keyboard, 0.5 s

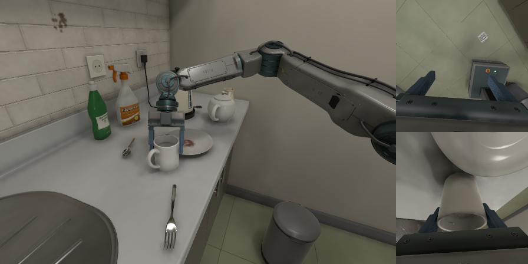R -82 338 495, 3 87 -50, 100 0 5, 79. L 344 297 -382, 0 100 0, -39 0 92, 110. Camera 1274, 2 48 88, 100 -5 0

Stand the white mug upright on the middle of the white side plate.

R> d10 r47 w18 q9 x10
